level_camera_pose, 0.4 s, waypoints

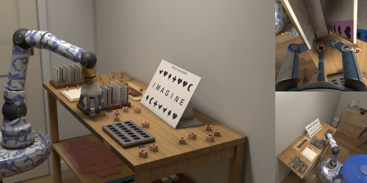R -206 656 1724, 2 99 13, 94 2 -33, 34, tips 0 -25 147, 22 12 146, -22 12 146. Base. Camera 679, 0 31 95, 100 0 0
R448664681502599513594502467034t500500500i500500500m500500500 B500500500

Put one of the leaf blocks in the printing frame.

R448664681503599513594501467027t500505500i497498500m503498500 B501500500
